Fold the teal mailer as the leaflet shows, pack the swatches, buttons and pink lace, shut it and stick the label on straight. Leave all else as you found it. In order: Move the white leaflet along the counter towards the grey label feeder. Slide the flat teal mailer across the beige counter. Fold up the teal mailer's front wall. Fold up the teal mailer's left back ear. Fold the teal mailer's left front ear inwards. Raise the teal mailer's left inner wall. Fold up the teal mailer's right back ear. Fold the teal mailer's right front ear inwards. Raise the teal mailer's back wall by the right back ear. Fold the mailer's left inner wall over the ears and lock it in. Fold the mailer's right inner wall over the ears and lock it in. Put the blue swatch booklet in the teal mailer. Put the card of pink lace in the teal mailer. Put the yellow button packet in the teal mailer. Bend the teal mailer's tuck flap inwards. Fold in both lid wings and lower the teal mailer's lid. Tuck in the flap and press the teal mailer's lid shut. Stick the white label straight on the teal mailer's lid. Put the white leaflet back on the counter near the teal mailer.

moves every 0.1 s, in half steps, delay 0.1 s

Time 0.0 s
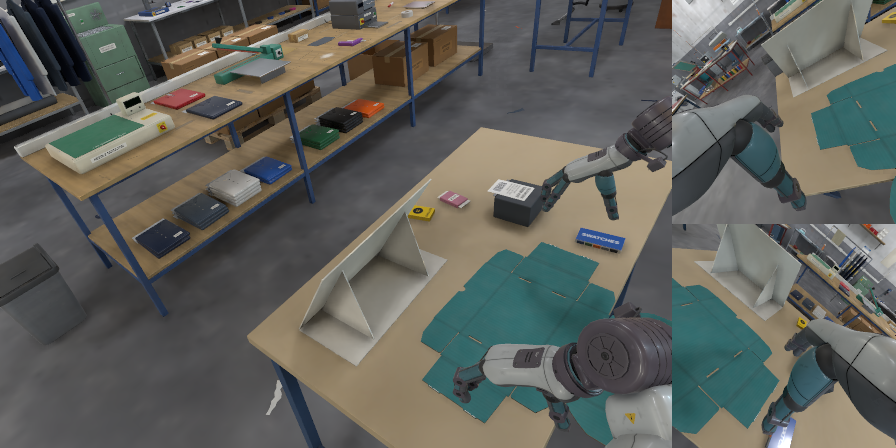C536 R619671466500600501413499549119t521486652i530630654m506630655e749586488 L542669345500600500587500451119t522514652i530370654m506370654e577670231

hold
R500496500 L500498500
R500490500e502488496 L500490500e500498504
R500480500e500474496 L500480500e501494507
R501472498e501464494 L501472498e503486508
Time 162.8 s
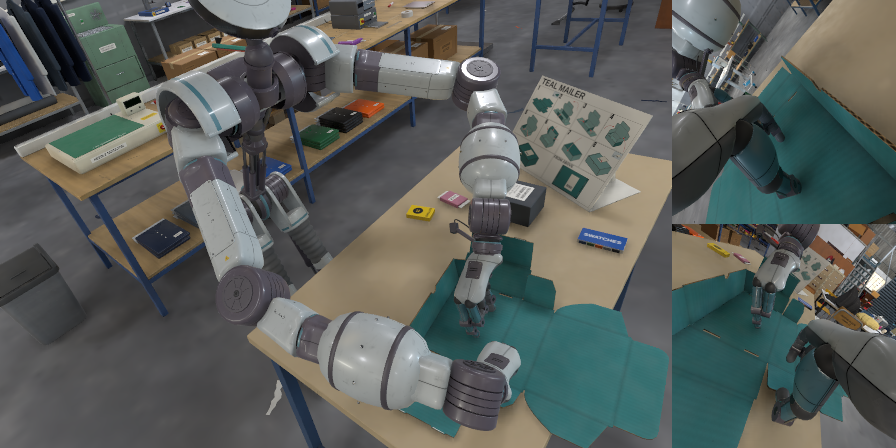C536 R548704376507599508564489576031t520522635i525591635m508555593e435648400 L552710421521596483560501580049t521497653i522410653m509446586e579620552

R561536578496500507500t507509497 Lm500500501
R558572575t506506499
R545594552503498504500t505499503 Lt501494501i499485502
R528572524t502494505
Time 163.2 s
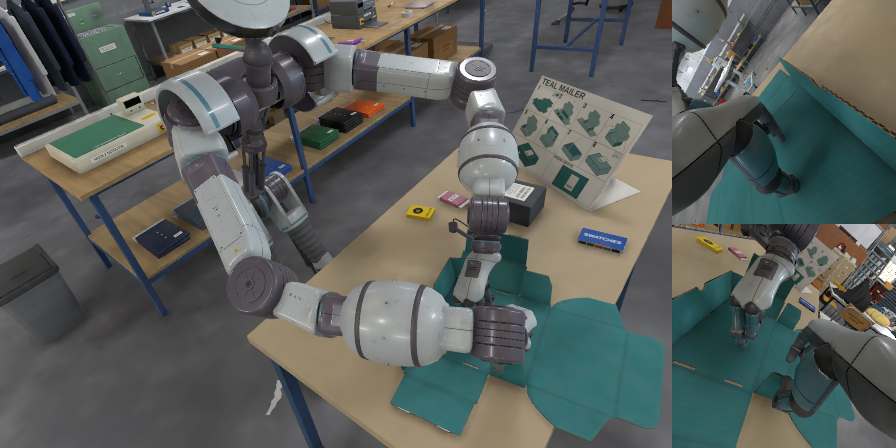C536 R559707393502600504563496577023t526530628i525591635m508556591e443651405 L552710422521596483560501580045t520492653i522408653m509446588e579620552

R508520497504502500500t499498505 Li500487501m500500501
R501454494t497496503m500498500 Lt502498500m500500502
R486414497503506499500t497495502i500502500m500499500e465474468
R462428508499516502500 Li499484502m500500502
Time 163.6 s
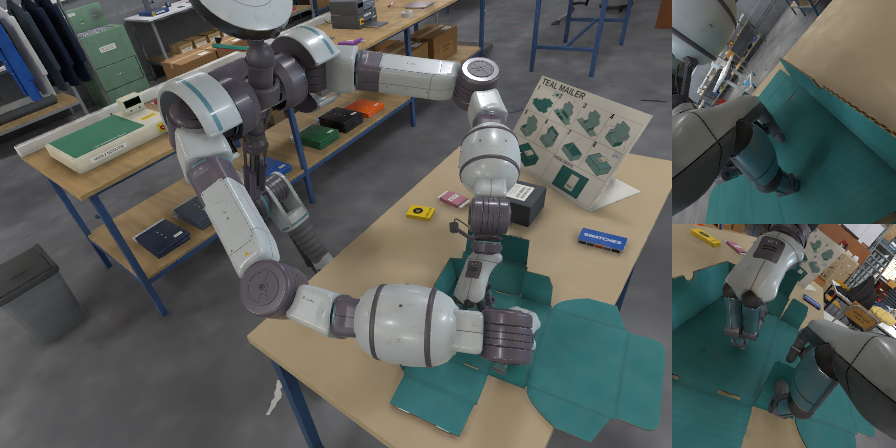C536 R561706393502600504564495577025t527528633i525591635m508554593e442651405 L552710421521596484561500580046t520494653i522410653m509446589e579620552

R433458513499528502500t498497501i499502501
R410484517497538501500t498497503i499503504
R398500519497542501500t499497504i499502504 Lm500500501
R395502525499542502500t498496507i499503507
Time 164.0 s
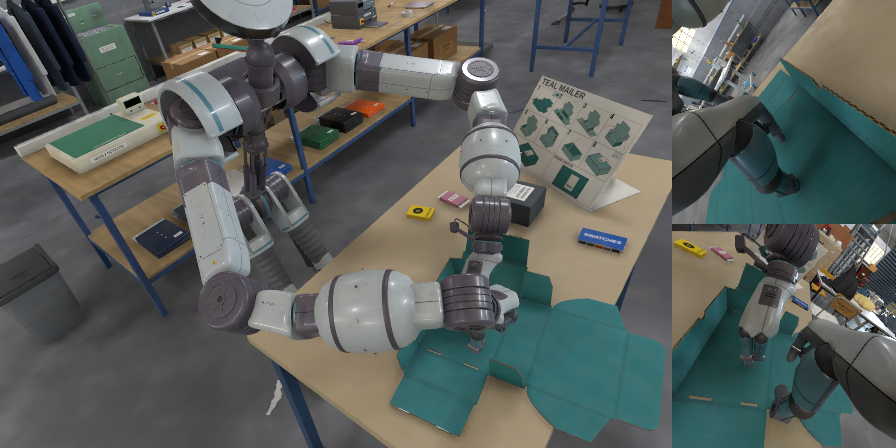C536 R547693397502600500578498563030t524523635i524594637m508554593e420652397 L552710421520596483561501579046t520493653i522409653m509446590e579620552

R398500524499542502500t499498504i499502504
R398502524497542501500t498495508i499502507e365488491
R400504523497542501500t497498503i499501502
R403502522499542502500t498496507i499504507
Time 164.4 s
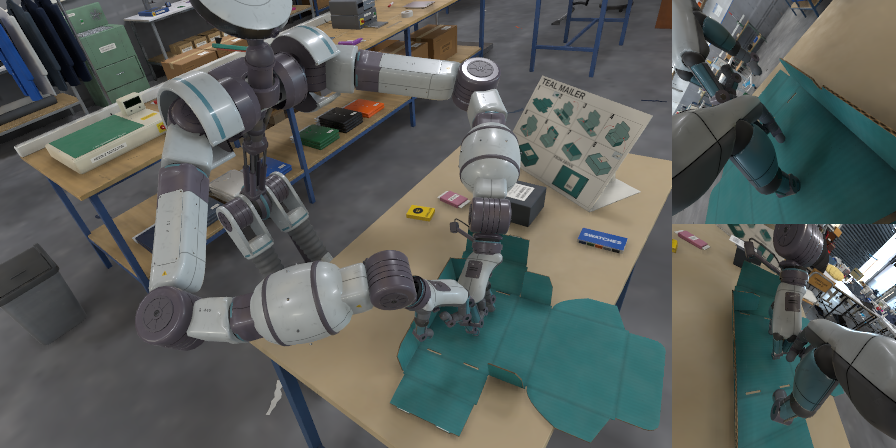C536 R521691403502600495595500531038t522517644i522598645m508554593e381651394 L552710421520596483561501579046t520494653i522410653m509446591e579620552

R417502518499536502500t500499502i499502502
R441504510498526504500t501498505i499505507
R469506504501516503500t502498505i500502505
R489508499t500497505i500502504
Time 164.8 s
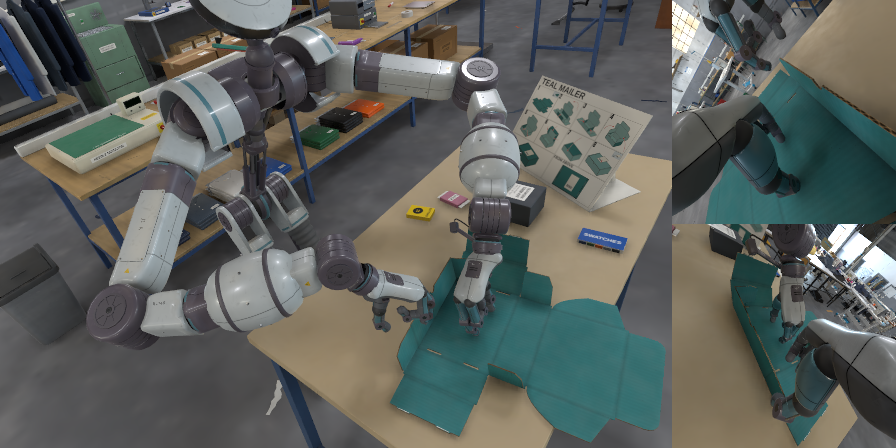C536 R505690408500600493600500509042t521515648i521602650m508554593e367648395 L552710421521596483561501579046t520494653i522410653m509446591e579620552

Rt498499502
Rt500499501
hold
hold
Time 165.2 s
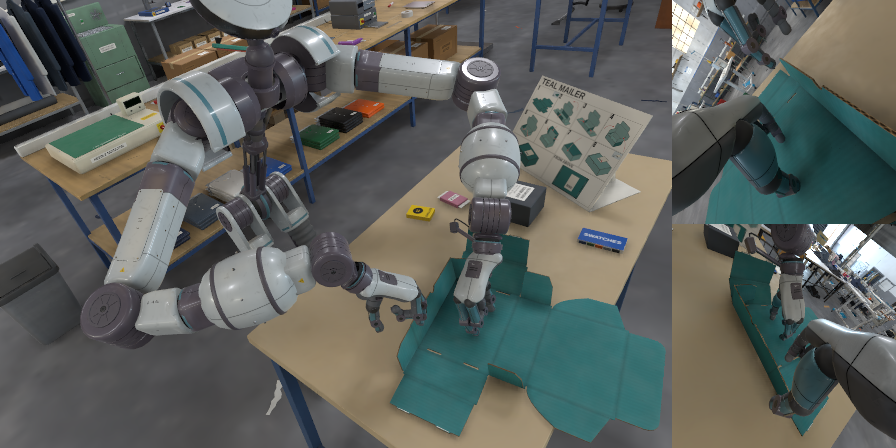C536 R503690408500600493600500506046t520513653i521604654m508554593e365648395 L552710421520596483561501579046t520494653i522410653m509446591e579620552

hold
R504508493
R504510493
hold
hold
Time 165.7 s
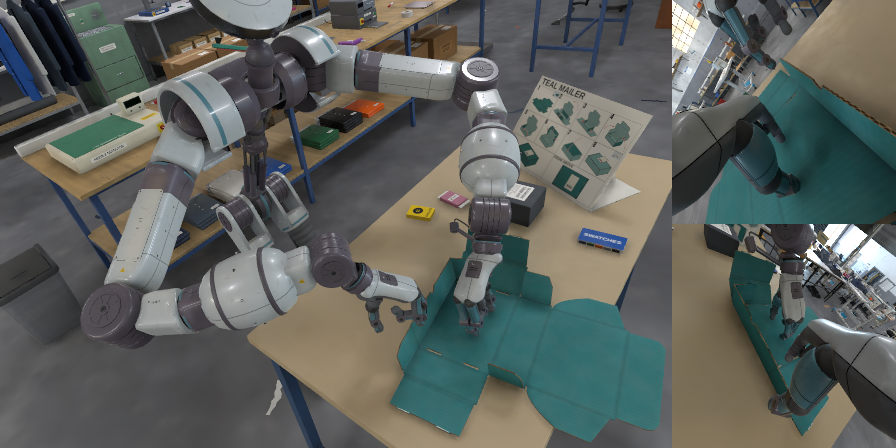C536 R503691408500600494600501506046t522512653i521604654m508554593e365648395 L552710421520596483561501579046t520494653i522410653m509446591e579620552

hold
R509516496500492500500
R515530497500480500500
R524546497502468501500
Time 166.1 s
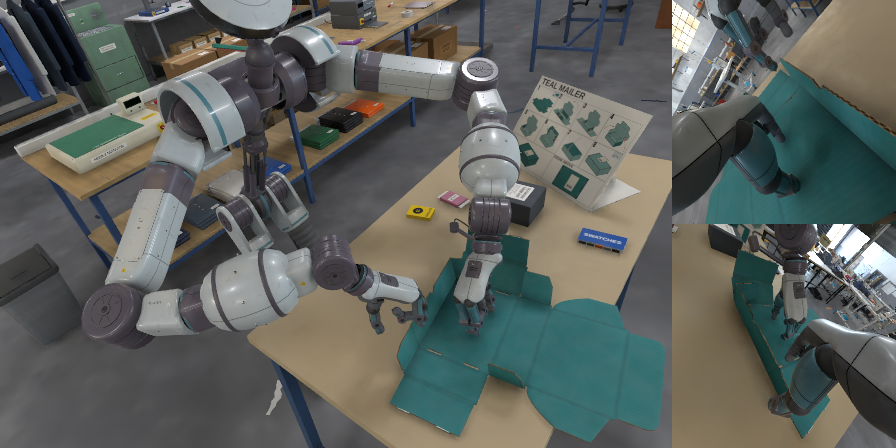C536 R504693408500600493599501510046t522512653i521604654m508554593e366648396 L552710421521596483561501579046t520494653i522410653m509446591e579620552

R529554497502460501500
R527544496502454501500
R522530496502452501500
R519514494503450499500
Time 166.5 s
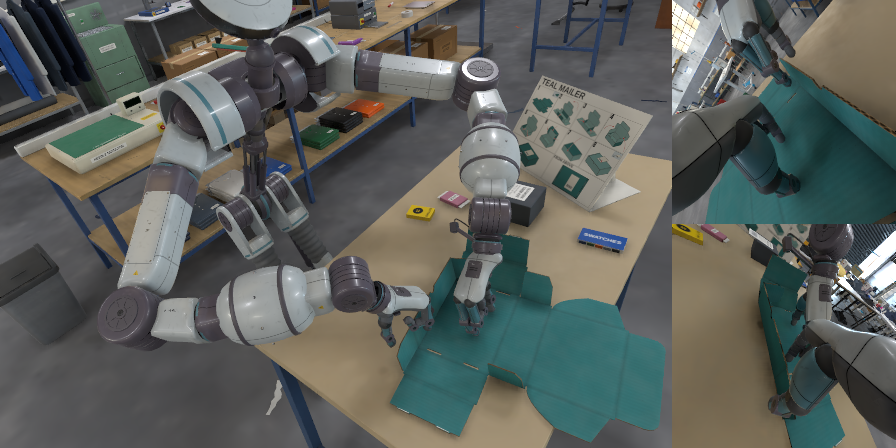C536 R509702409502600494589501545046t522512653i521604654m508554593e375651395 L552710421520596483561501579046t520494653i522410653m509446591e579620552

R517504493503448499500
R518500491500446500500
R522500491500446500500
R527502491502448501500t499500500e571496494
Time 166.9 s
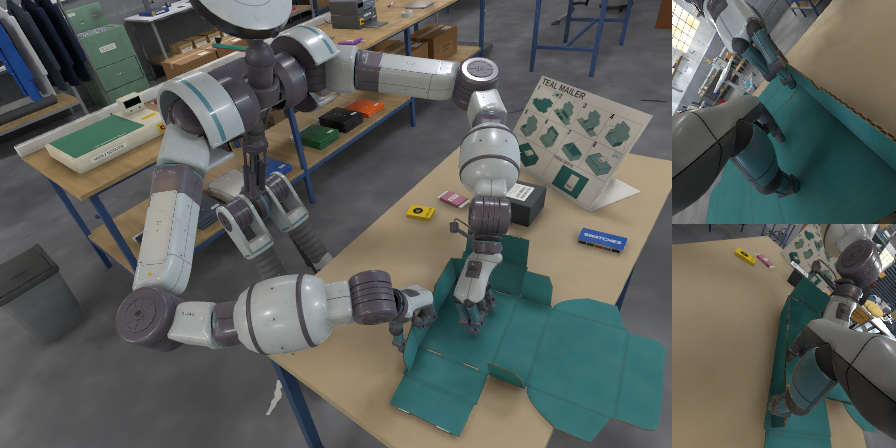C536 R512701408505600495568500573047t522512653i521604654m508554593e382652394 L552710421521596483561501579046t520494653i522410653m509446591e579620552

R532502494504450502500
R537496499510456498500t498501500
R536492505520464492500
R533486506532474490500
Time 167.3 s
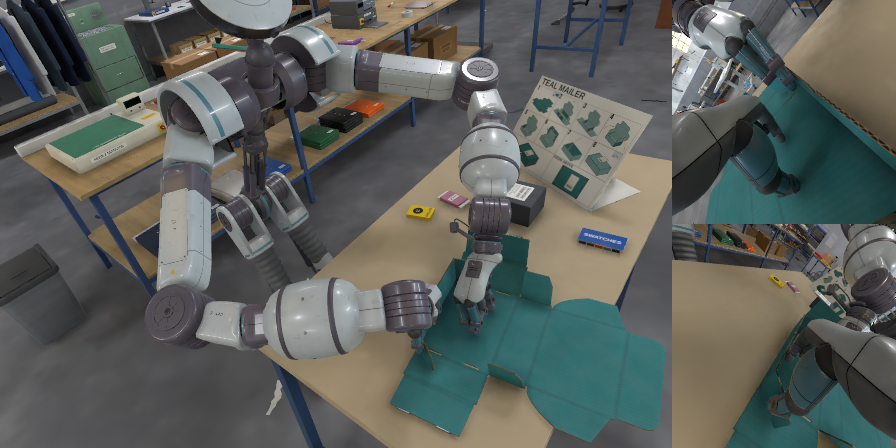C536 R518700409508600503539494592048t522511653i521604654m508554593e397652394 L552710421520596483561501579046t520494653i522410653m509446591e579620552

R527482509538478488500
R515488519528468494500t498502500
R502498530512456499500
R498504535493456501500
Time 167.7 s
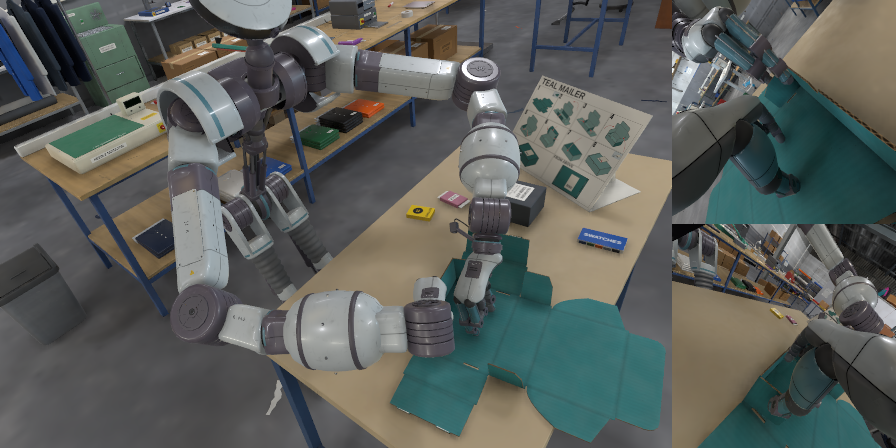C536 R522695415511596527516471594048t521511653i521604654m508554593e408656397 L552710421520596483561501579046t520494653i522410653m509446591e579620552

R494510538479462502500e531482496
R490516537465472502500t499502500
R492522537458482499500
R504526531462502499500t499502500
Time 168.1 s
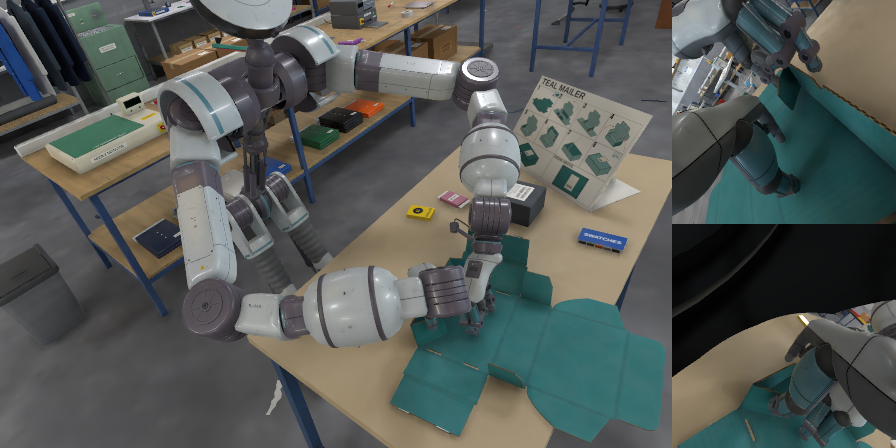C536 R520697423506599510491490599047t521511653i521604654m508554593e415653397 L552710421520596483561501579046t520494653i522410653m509446591e579620552

R517524524472520501500
R528522516487536503500t500502500
R533516510500544500500
R530504499508540497500t501502500
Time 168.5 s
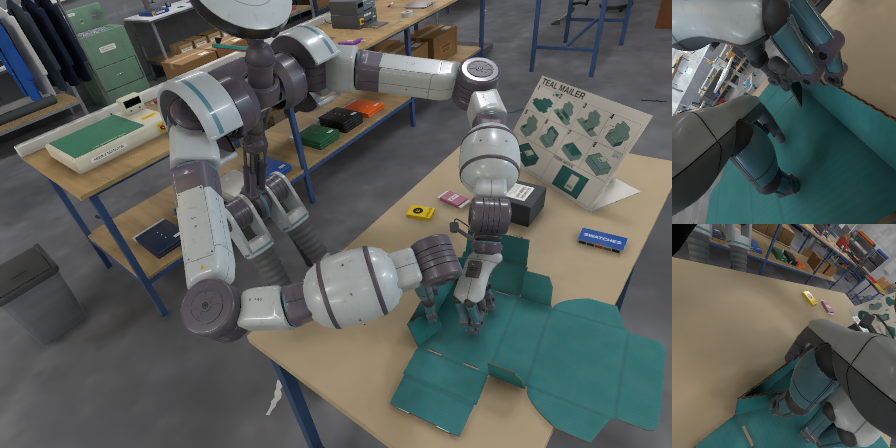C536 R524701429504600492513508599047t520512653i521604654m508554593e414654397 L552710421520596483561501579046t520494653i522410653m509446591e579620552

R522486493511528497500
R512458486510510498500t502502500
R507436474510496498500t501501500i499499497e507470486
R511446443508500502500t501500500i500496496
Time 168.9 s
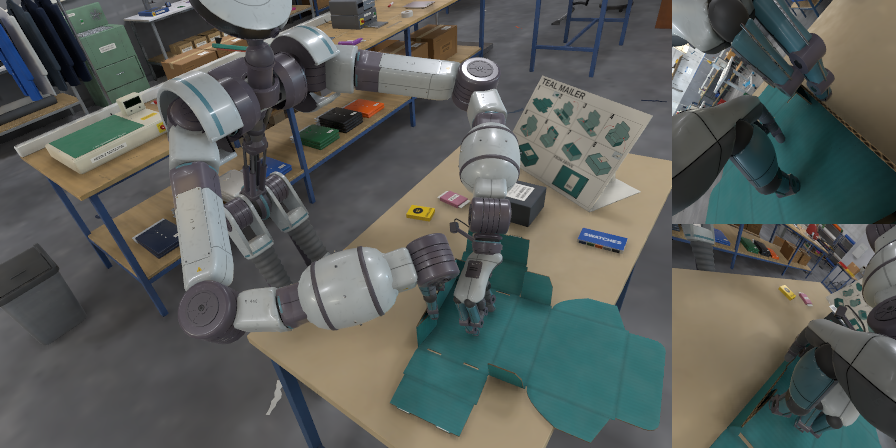C536 R526692427505600498523501597045t521513653i521603654m508554593e413652396 L552710421520596483561501579046t520494653i522410653m509446591e579620552

R518472413507512504500t501510499i501489500m500500498
R522492396506520505500t502522497i503480499m500500496
R526498392506524505500t500498499i500502498m500500501
R538502396504524506500t500493495i500505491m500500502
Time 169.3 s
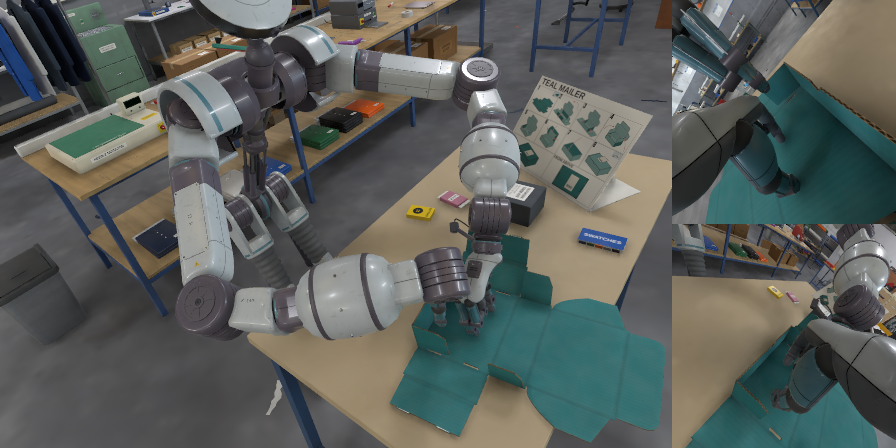C536 R530687407502600503536497593024t522527652i523589651m509554591e416648394 L552710421520596483561501579046t520494653i522410653m509446591e579620552

R552512403502520505500t501494487i501505486
R569518414498516504500t502505482i502497488e567476505
R580526424496514503500t501505487i501498492e578472511
R584526428495514502500t501503494i501497497e589472519
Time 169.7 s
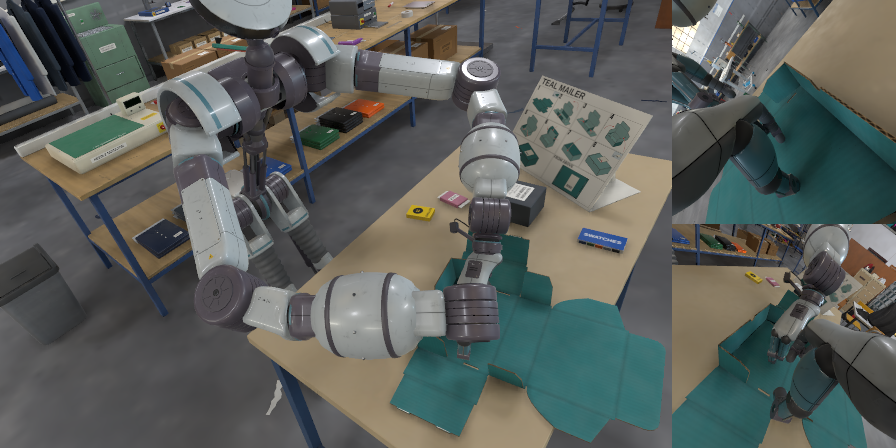C536 R542689389499600504548497588029t524524635i524592637m508554593e430643396 L552710421520596483561501579046t520494653i522410653m509446591e579620552

R582524432494512499500t500504498i500500501e592470527
R567522444496508500500t500508498i500495501m500500498e579470525
R549520458496506500500t500501499i500498499m500501500e560474519
R528516476496504500500t500499500i500498497
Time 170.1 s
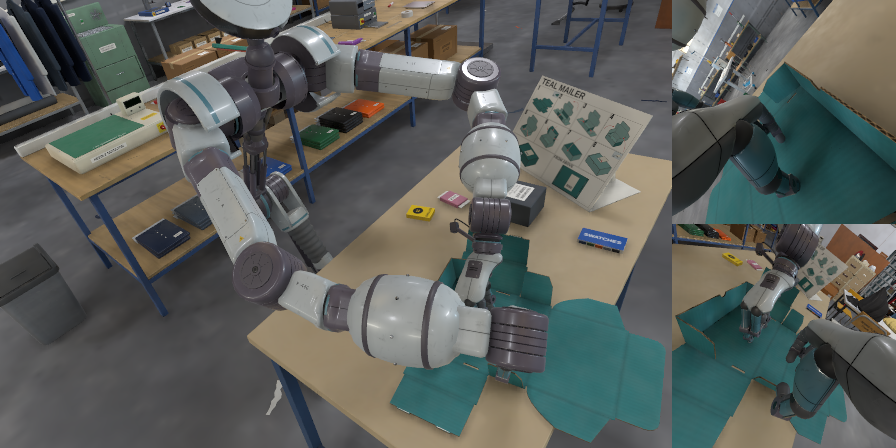C536 R556693378499600502554499584022t524529633i525589636m508554592e448637401 L552710421520596483561501579046t520493653i522410653m509446591e579620552

Rt500498501i500500499m500500501
hold
hold
R505532491t500502500i500499500
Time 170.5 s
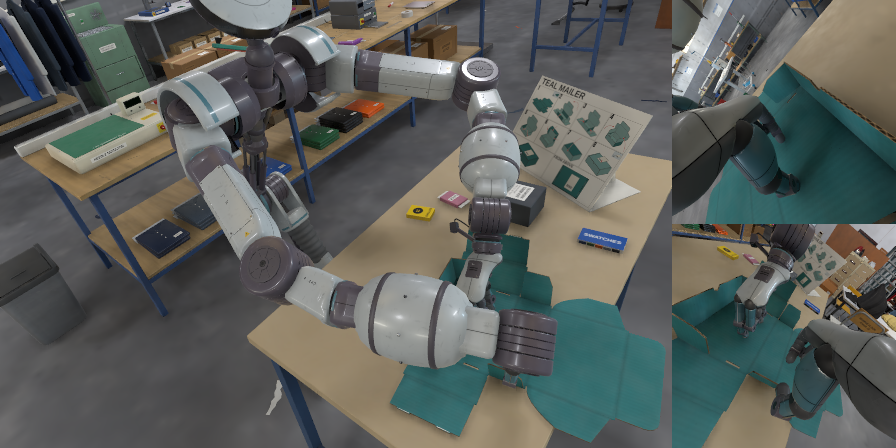C536 R557693377499600501555500584024t524527634i525589635m508554593e449636401 L552710421520596483561501579046t520494653i522410653m509446591e579620552

R505554489t500503499i500497499
R505556491t500502500i500499500
R504540493t500504500i500496500
R503532495i500496500
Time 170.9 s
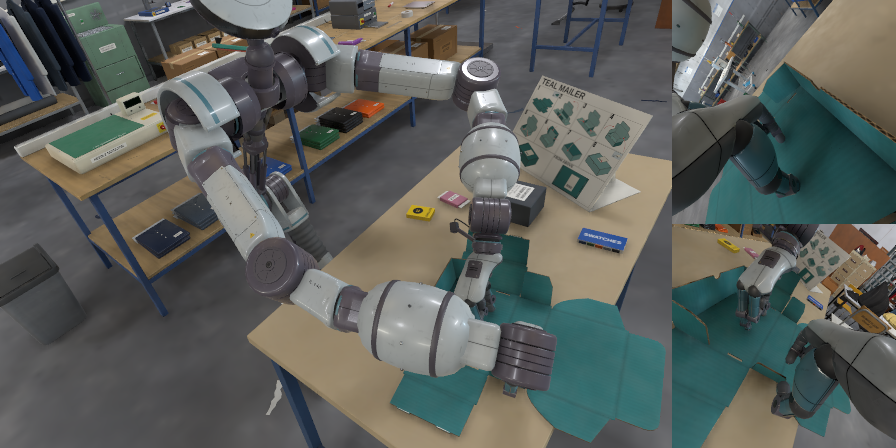C536 R557702377499600501554500584020t524530634i525587635m508554593e451639404 L552710421520596483561501579046t520494653i522410653m509446591e579620552

R505528496t500503500i500495500
R505524496t500502499i500496500
R505520496t500502499i500496500
R505516498t500502500i500496500
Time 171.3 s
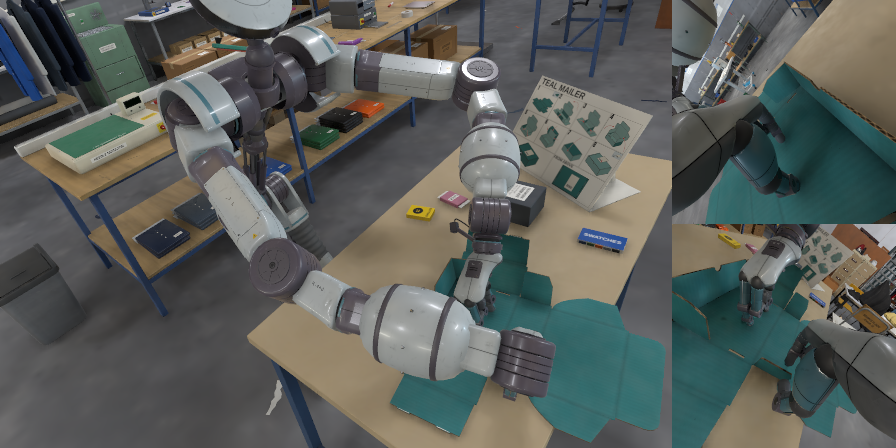C536 R557705377499600500554500584014t524534633i526581635m508554593e452640405 L552710421520596483561501579046t520494653i522410653m509446591e579620552

R507514499t500503500i500496500
R507510499t500503500i500496500
R507508499t500503500i501496500
R506508501t500503500i500496500
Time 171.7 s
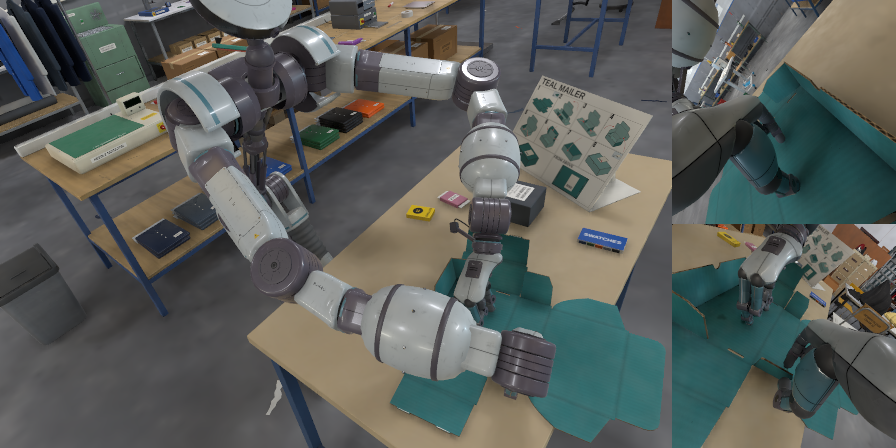C536 R558706378499600500554500584009t524537633i526577635m509554593e452640405 L552710421520596483561501579046t520494653i522410653m509446591e579620552

R506508501t500503500i501495500
R506508501t500504500
R506506501t500504500
Rt500504500i500499500
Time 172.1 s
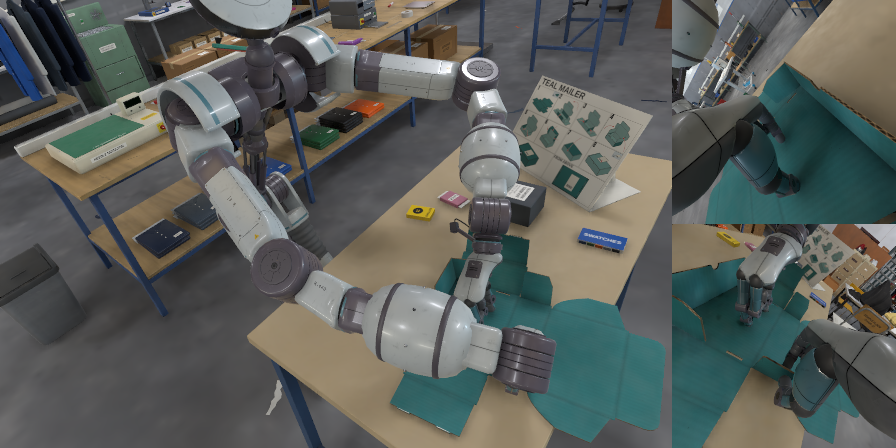C536 R558706379499600500554500584002t524540633i527572635m509554593e452641405 L552710421520596483561501579046t520494653i522410653m509446591e579620552

Rt500504500
Rt500501499i500499499
Rt501503498i501496498m500500498
Rt501505497i501493497m500499496
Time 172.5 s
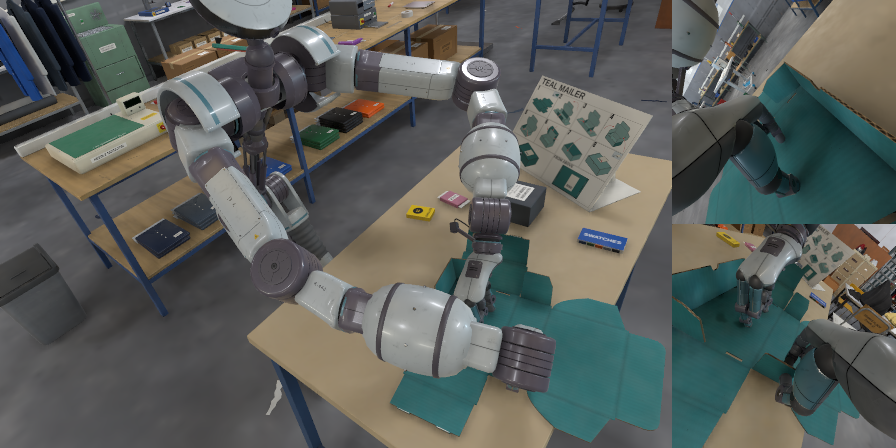C536 R558706379499600500554500584000t524544633i527571635m509554593e452641405 L552710421520596483561501579046t520494653i522410653m509446591e579620552

Rt501508497i501492497
Rt501511495i502489495m500500496
Rt502514493i503488493m500500496
Rm500500496
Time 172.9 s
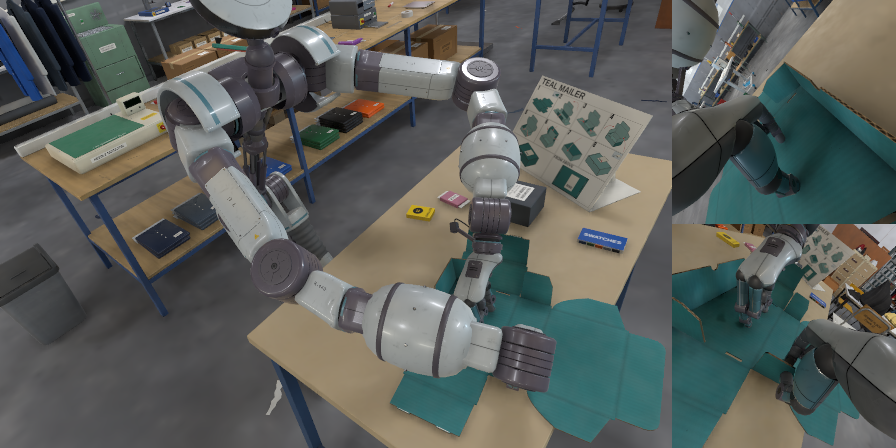C536 R558706379499600500554500584000t525547632i528566634m509554588e452641405 L552710421520596483561501579046t520494653i522410653m509446591e579620552

R504508493t502514493i503486492m500500496
Rm500500496
Rm500500496
R501508494m500500497
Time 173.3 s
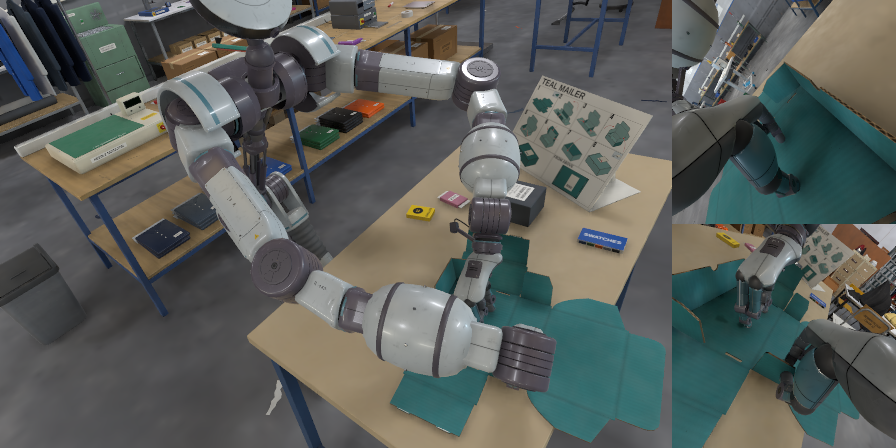C536 R558706379499600501554500584000t525547632i528566634m509554582e452641406 L552710421520596483561501579046t520494653i522410653m509446591e579620552

R493502501497500496500
R482494509493500492500m500501498
R473492513492500489500
R469494516493500487500e415524472
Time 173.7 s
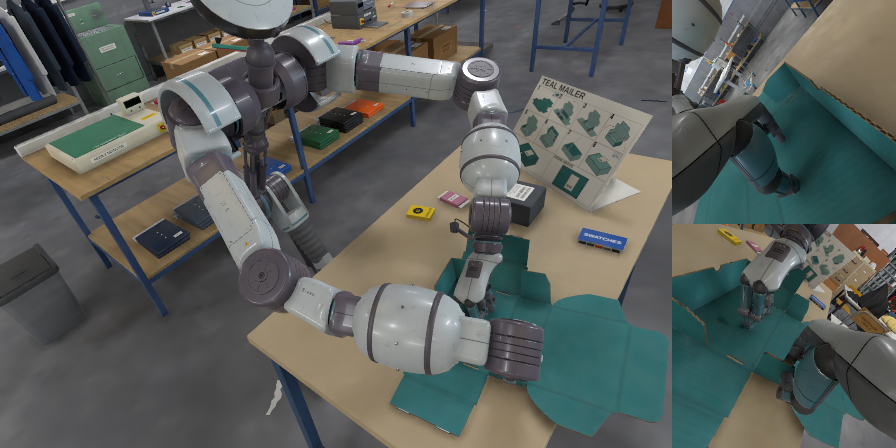C536 R556704381504600497554501584000t524548632i528566634m509554579e446643403 L552710421520596483561501579046t520493653i522410653m509446591e579620552

R467498517494500486500
R466502518494498486500t503515493i503485491m500501500
R465508520493498487500
R465512520493500487500
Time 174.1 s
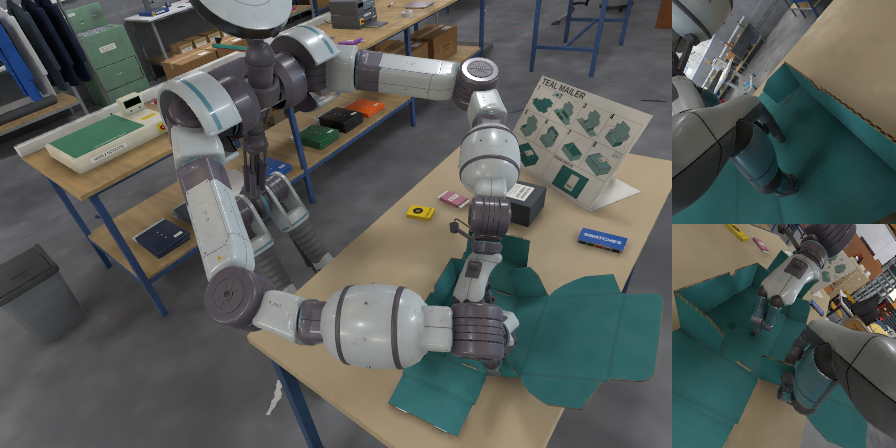C536 R550700385515598490554501584000t523548632i528566635m509555579e428648398 L552710421520596483561501579045t520493653i522410653m509446591e579620552

R466518518493500487500
R468522519493498487500
R471526517495498488500
R477526513497498489500
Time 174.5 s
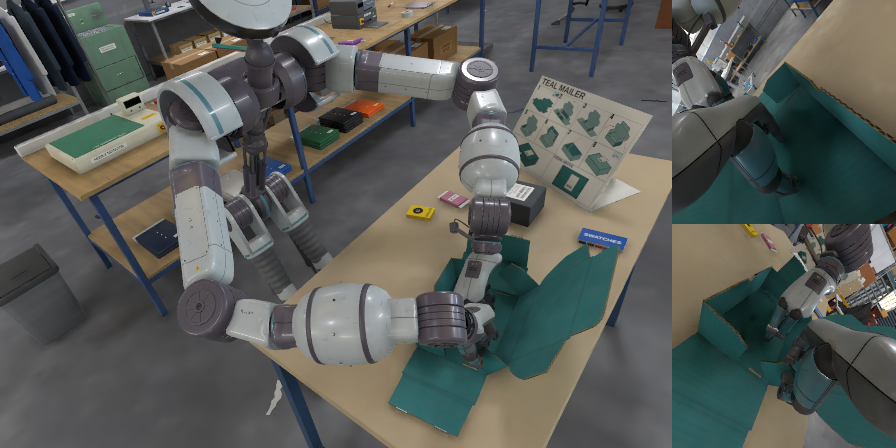C536 R542701390525595483555501584000t523548632i528566635m509556579e410654396 L552710421520596483561501579045t520493653i522409654m509446591e579620552

R487524507498498495500
hold
hold
hold
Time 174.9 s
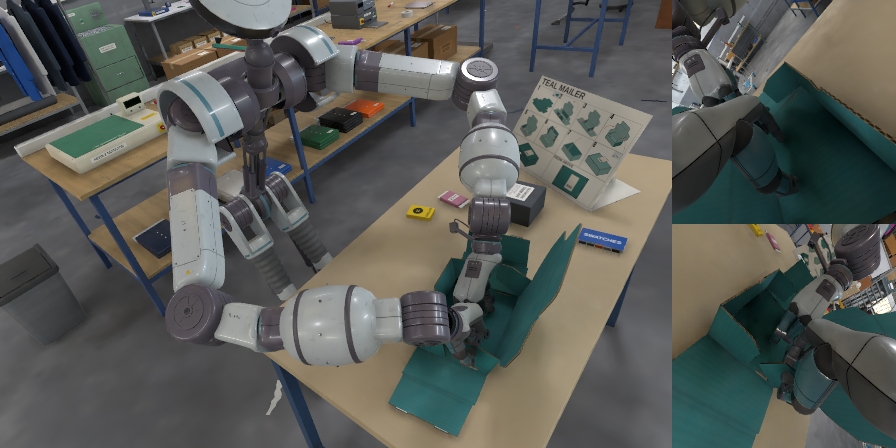C536 R541702391528594482554500584000t523548632i528566635m509556579e406655396 L552710421520596483561501579045t520493653i522409654m509446591e579620552

hold
R496524503500500500500
R489532508
R486536509499500497500
R488534505496502494500e468508501
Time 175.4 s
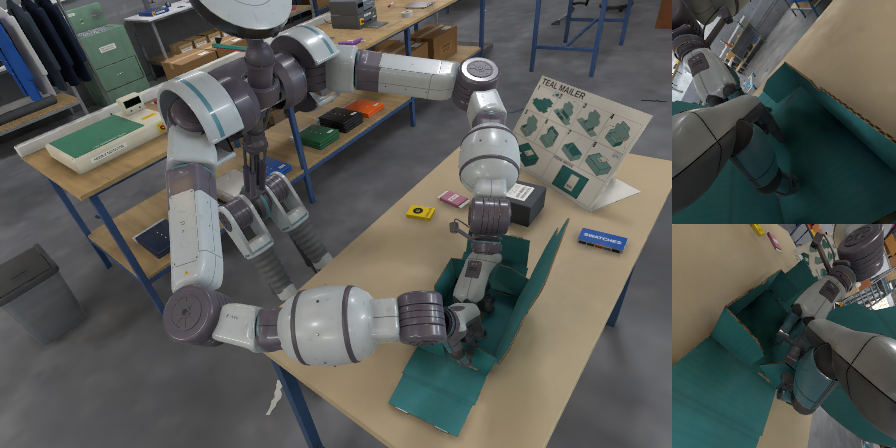C536 R539704392529594481555500584000t523548632i528566635m509556579e404656397 L552710421520596483561501579045t520493653i522409654m509446591e579620552

R491534504493502492500
R495530502493500492500t504515493i503484490
R500524500498500495500
hold
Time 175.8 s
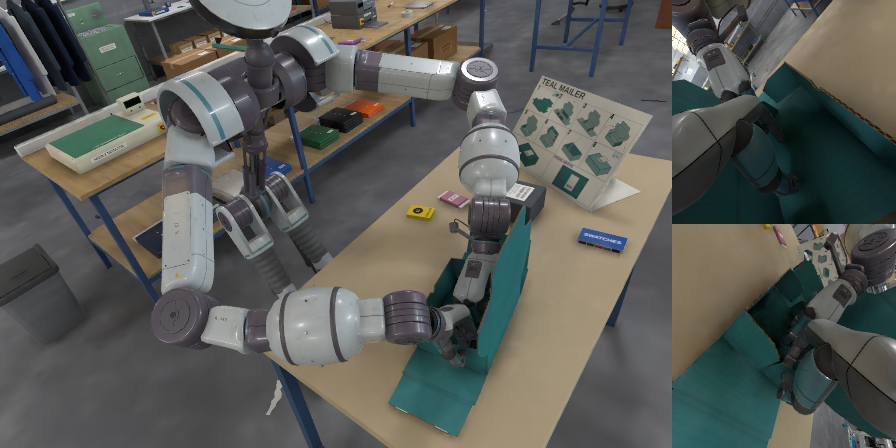C536 R537706394535591476556501583000t523548632i528566635m509556579e397658397 L552710421520596483561501579045t519493653i522409654m509446591e579620552

hold
R505518496
R505518494
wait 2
L497518501
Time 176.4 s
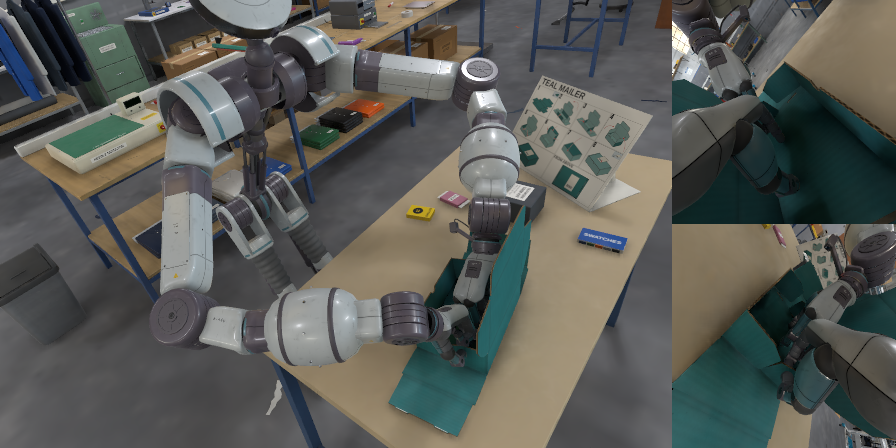C536 R537706394536590476556500583000t523547632i528566635m509556579e396658397 L552710421520596483561501579045t519493653i522409654m509446591e579620552

L493488505
L485450508t501499500
R502516496499500502500t503515492i503485491 L483410511e513444518
L480400521502498501500m500500501e513438523
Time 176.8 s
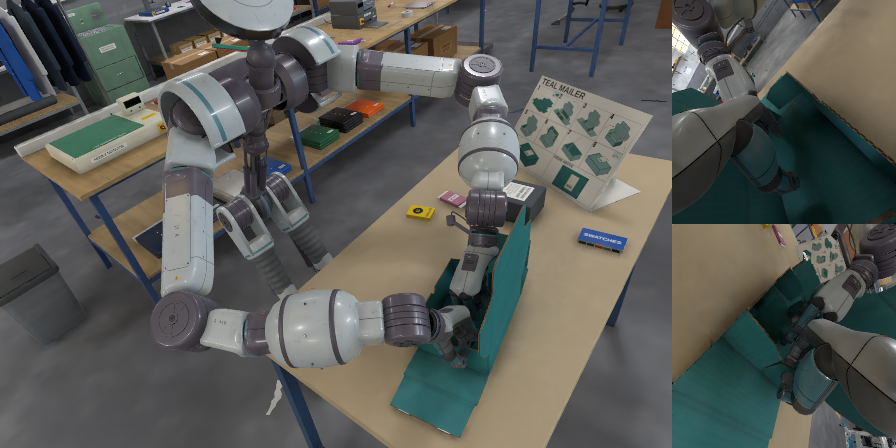C536 R537706393536590476556499583000t523547632i528566635m509556579e396658397 L549703422520597484561501579049t521490653i521395655m509446591e580618554

L486408527501494503500t500501500i500499499e511448535
L505426543497482510500t500503500i500497499m500500502e512468565
L523448561494468517500t500502500i500498500e512486594
L538466580491458522500t500504500i500496500e509502619
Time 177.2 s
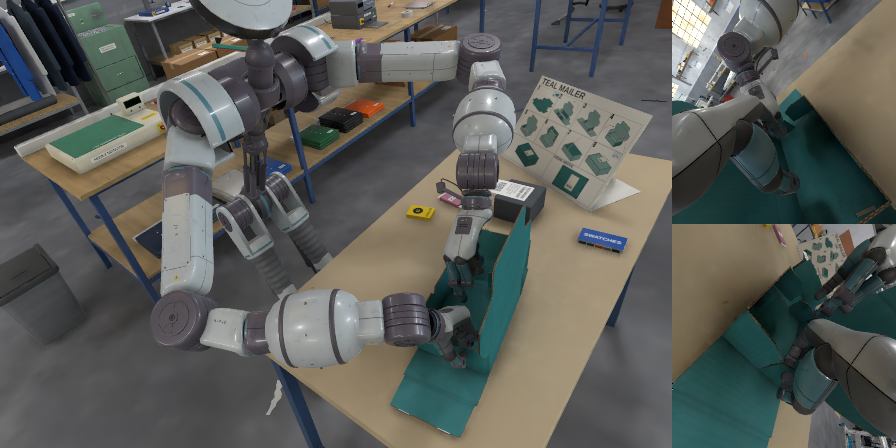C536 R537706393536590476556500583000t524548632i528566635m509556579e396658397 L549682432517597484549506587053t521492653i521392654m509446593e584606569

L546472589487452525500t501500500i500500501e499512637
L548476590487450525500t500503500i500497500e490518639
L548476590487448525500t500501500i500499500e481518634
L546478589487448525500t500504500i500496500e474518630
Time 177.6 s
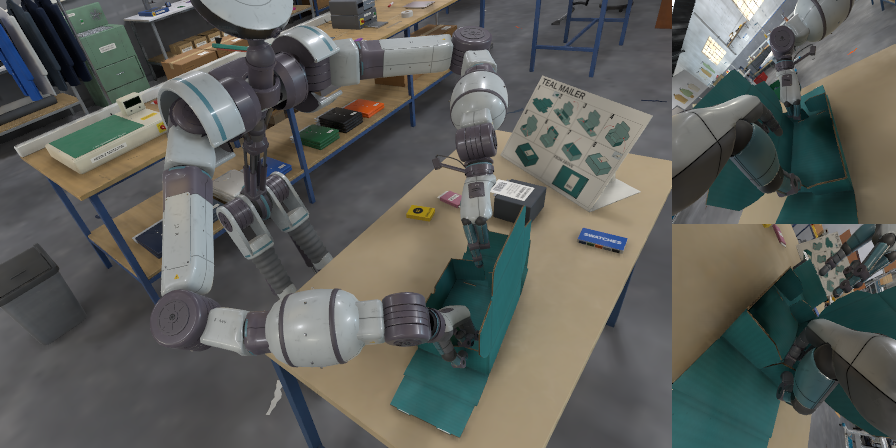C536 R537706393536590476556500583000t524547632i528566635m509556579e396658397 L557676450507598479517520597056t521494653i521390655m509446593e583608591

L546480589487450525500t500501500i500499500e467516625
L543488583489450526500t500504500i500496500e466514611
L537498573490452524500t500502500i500499500e465514594
L525510556490458520500t500505500i500496500e469516569
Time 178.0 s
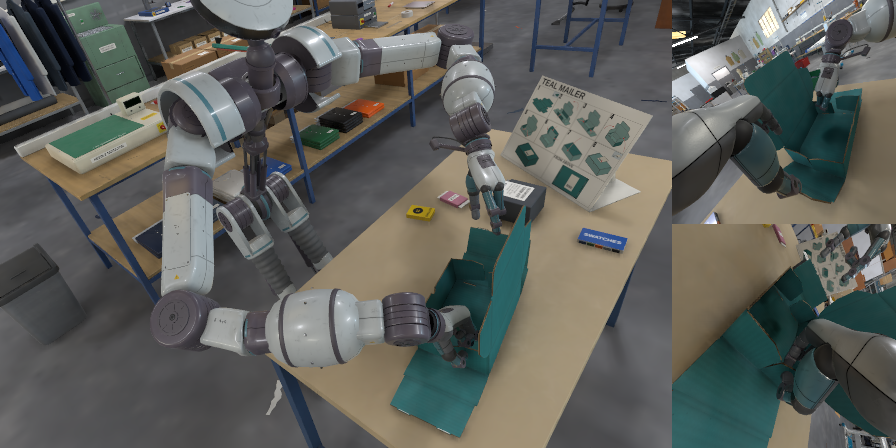C536 R537706393536590476556500583000t524547632i528566635m509556579e396658397 L566671468498596471475528593060t521497653i521387655m509446593e577611618

L519522541491464518500t500502500i500499500
L515534532492466516500t500504500i500496500
L511536531492466516500t500502500i500499500
L510534530492466516500t500505500i500496500
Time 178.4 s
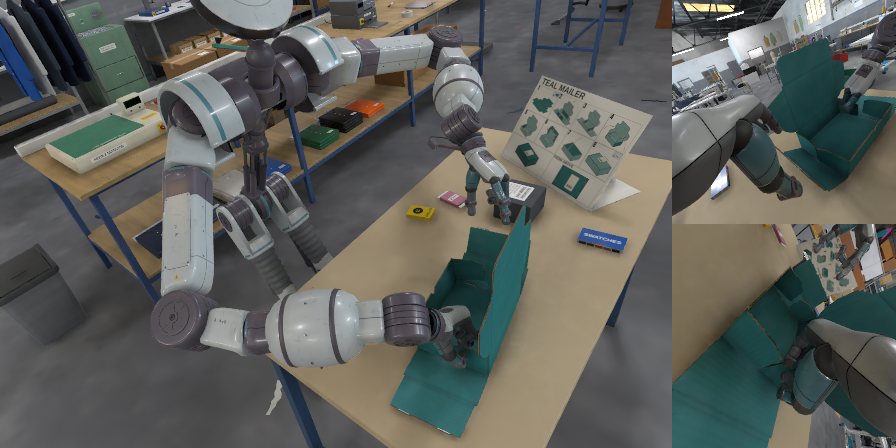C536 R537706393536590476556500583000t524547632i528566635m509556579e396658397 L570676477495593463447529579066t521501653i521383655m509446593e571615631

L511532531492466516500t500501500i500499500
L510532530492468516500t500504500i500496500
L510532530494470515500t500501500i500498500
L509526522496474512500t500505500i500496500
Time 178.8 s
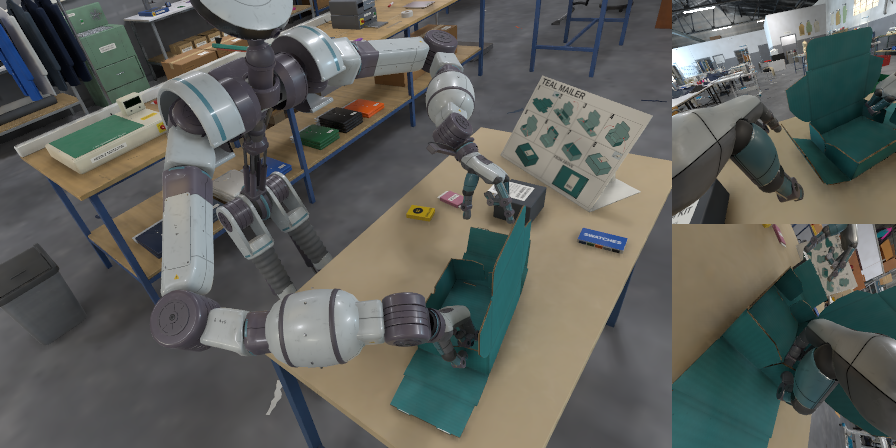C536 R537706393536590476556500583000t524547632i528566635m509556579e396658397 L572682484494589455426526562072t521505653i521379655m509446593e567619637

L506520514495482509500t501507500i501494499
Lt501508499i501493498
L502506501
hold
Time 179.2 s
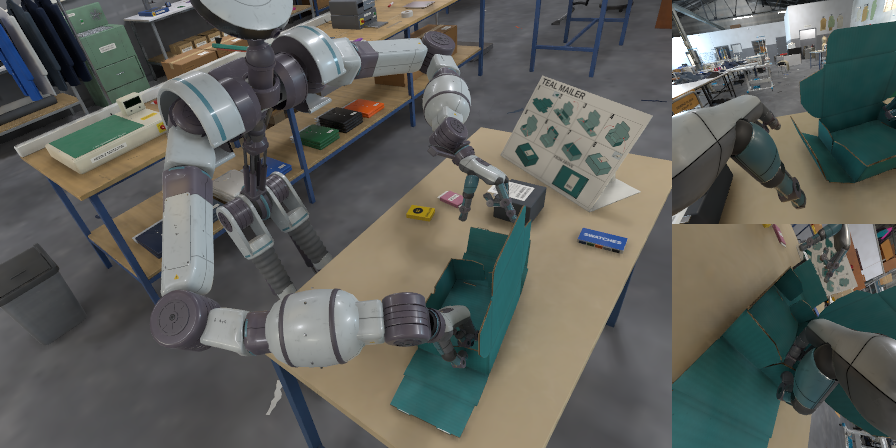C536 R537706393536590476556500583000t524547632i528566635m509556579e396658397 L573685487494588452418523553083t522513652i522374654m509446593e565621639

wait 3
L498502499
L497500501
L499500502
L500500500500498500500
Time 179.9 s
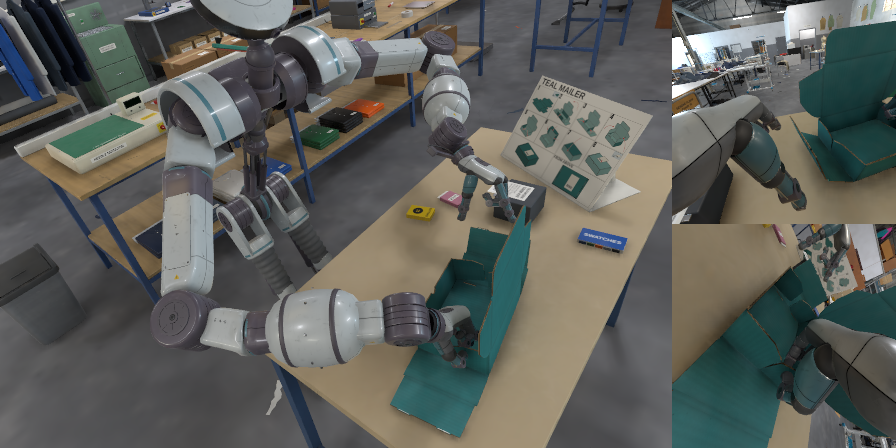C536 R537706393536590476556500583000t524547632i528566635m509556579e396658397 L572685487494588452418523553083t522514652i522375654m509446593e565620640

hold
hold
hold
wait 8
L498514495502500501500t500498501i500498500
